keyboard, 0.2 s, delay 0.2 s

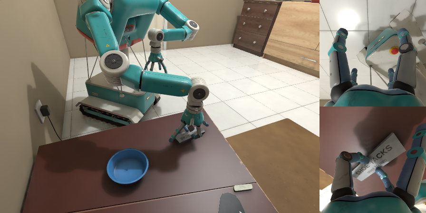R 138 481 498, 0 100 0, -51 0 86, 23, tips 0 -18 110, 96 0 109, 0 18 110, -95 0 109. L -16 403 951, 0 100 0, -39 0 -92, 126, tips 0 73 123, 73 0 123, 0 -73 123, -73 0 123. Camera 496, 1 57 82, 100 -2 0

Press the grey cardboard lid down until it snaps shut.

R> thumb 0 2 -1 index -1 0 1 middle 0 -2 -1
